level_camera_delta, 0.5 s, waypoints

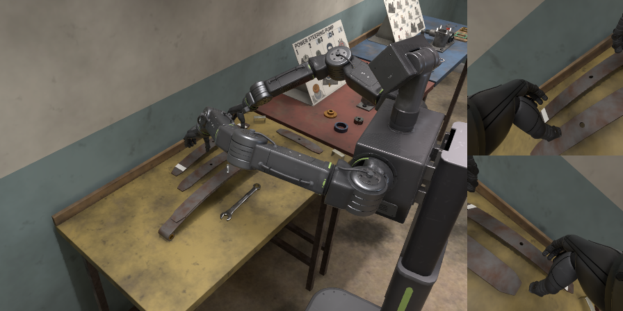R 11 941 1401, -6 99 -8, -77 0 64, 54, tips 13 7 105, 18 73 106, 3 73 105, -11 74 103, -23 75 92. L -115 922 1248, 7 99 8, 77 0 -64, 54, tips 13 -6 105, 18 -73 106, 3 -73 105, -11 -73 102, -23 -75 92. Base. Camera 1038, 0 61 79, 100 -1 0

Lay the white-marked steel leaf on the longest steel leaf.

R501499501500500500499t500500500i500500500m500500499r500501500l500500500 L501499501500500500501t500500500i500500500r500500500 B560460498
